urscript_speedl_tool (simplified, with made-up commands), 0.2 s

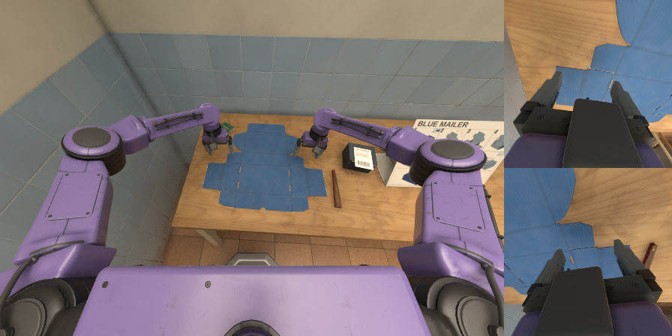R 252 628 479, -9 100 0, 99 9 -7, 94. L -143 614 484, 8 100 -2, 100 -8 -5, 94. Base. Head 0 57. Camera 700, 0 84 54, 100 0 0

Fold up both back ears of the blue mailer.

right: speedl(in_tool([0.000, 0.000, 0.000, 0.00, 0.00, 0.00]), a=5)
right: rq_move(0)
left: speedl(in_tool([0.060, 0.051, 0.038, -0.04, -0.01, 0.06]), a=5)
left: rq_move(0)
set_base([0.000, 0.000, 0.00])
set_head([0.00, 0.00])
